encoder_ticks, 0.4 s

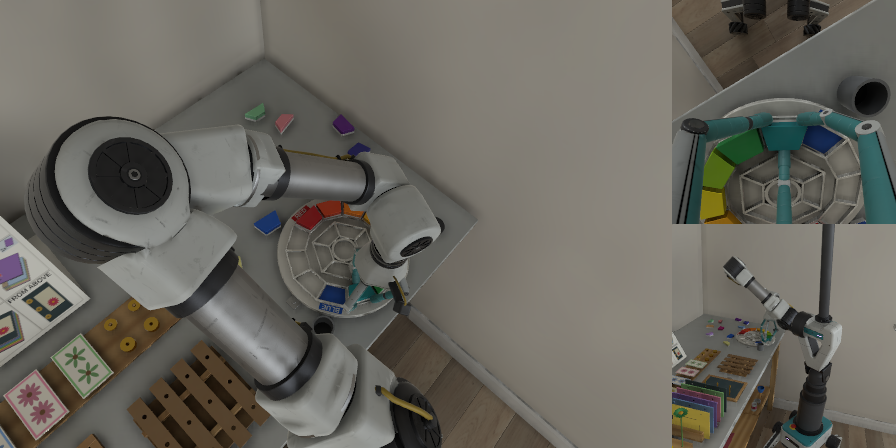R joints 151 33 68 140 -111 -59 -145, -4 -437 31, 7 0 -100, 87 -49 6, 38, tips 0 -22 199, 19 13 200, -28 16 201. Torso joints 194. Base. Camera 178 -226 818, -20 -42 -88, -95 30 7
3771,2423,2825,3637,785,1382,401,38,0,-22,199,19,13,200,-28,16,201,194,0,0,2048

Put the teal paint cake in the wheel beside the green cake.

3772,2423,2826,3637,786,1382,400,27,0,-27,199,25,11,199,-19,11,200,194,0,0,2048
